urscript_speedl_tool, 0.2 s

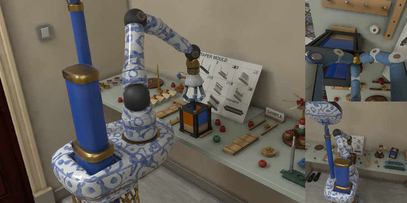R 146 760 1615, 1 100 0, 95 -1 30, 12, tips 0 -14 132, 14 8 132, -11 5 132. Base. Camera 891, -3 42 91, 100 8 0

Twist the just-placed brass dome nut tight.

speedl(in_tool([-0.001, 0.002, -0.001, 0.02, -0.01, 0.17]), a=5)
rq_move(255)
set_thumb([0.000, 0.000, 0.000])
set_index([0.000, 0.000, 0.000])
set_middle([0.000, 0.000, 0.000])
set_base([0.000, 0.000, 0.00])
